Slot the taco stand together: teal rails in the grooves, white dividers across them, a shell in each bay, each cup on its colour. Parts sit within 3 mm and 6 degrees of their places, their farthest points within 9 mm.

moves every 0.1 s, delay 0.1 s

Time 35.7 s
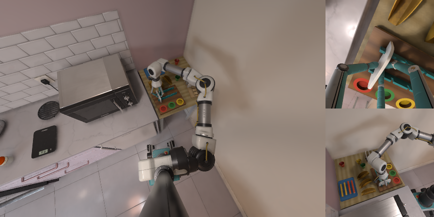C567 R493718371508598482593500538005t500490699i507506699m496507699e562632339

R499483499501501499500t500498500i501501500
R501471500503505498500t500494500i505502500m491503500
R505464502505509497500t500493501i506502501m490503501
R513463506507514497500t500496501i505501501m492502501
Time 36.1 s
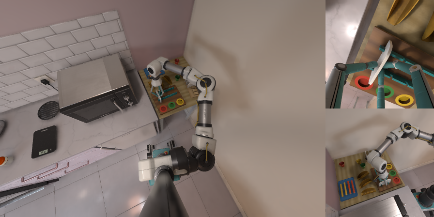C567 R493714372508598483593499536011t500487698i509507698m493507698e562629338

R521467511509517496500t500500501m497500501
R527475515510519495500
R531481518510520494500i501500500m500499500
R533488520510520494500e513486492
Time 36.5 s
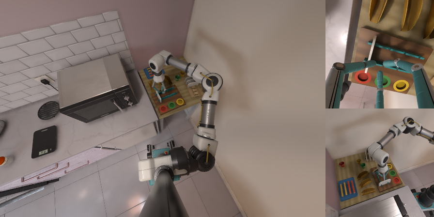C567 R500702376510599491598492516020t500483699i513508699m485509700e568622335

R534492521511520494500
R535496521511519495500
R535499521511519495500
R535500522511520495500
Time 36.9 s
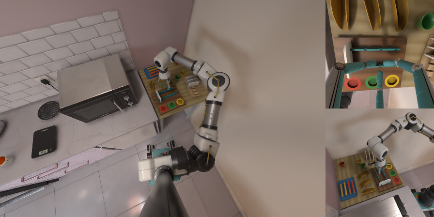C567 R512699385516599501598484490021t500484699i514508699m485509700e573617332

R534500522511520494500
R534500522511520494500
R534500521511519494500
R534500521511519494500
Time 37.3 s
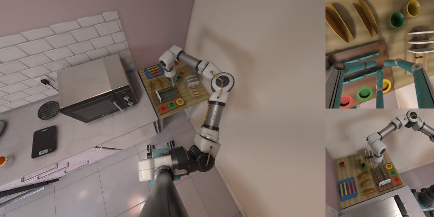C567 R526699394523597509591481464021t500484699i514508699m485509700e576615330

R534500522511519494500
R534500522511520495500e503508503
R534500522511520495500e504510503
R534500522510520495500e501509503
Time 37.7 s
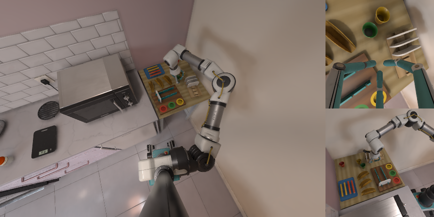C567 R539699403533593515578482440021t500484699i514508699m485509700e578615330

R535500523511520494500e498512506
R534500522511519494500e498516508
R534501522511519494500e496514507
R535501523511519494500
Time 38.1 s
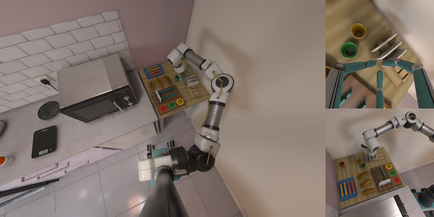C567 R552700412542589517560487421021t500484699i514508699m485509700e578619331

R534504522511520494500
R530510521511519494500
R526516518510518495500e490527511
R518519512507512496500
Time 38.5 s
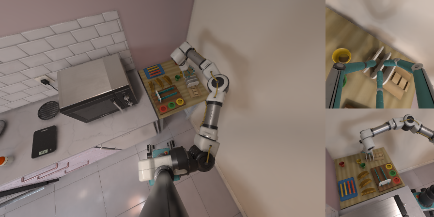C567 R565701420553583517537495407021t500484699i514508699m485509700e575623334

R509518505504507498500
R502511501
hold
hold
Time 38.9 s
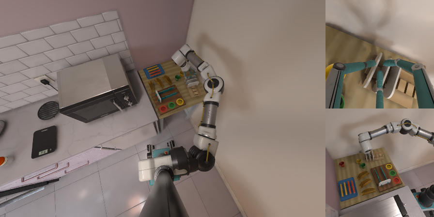C567 R571708423557581515526500404021t500484699i514508699m485509700e573630336

R499499498
R499499498
R499500498
R499505498
R500512498
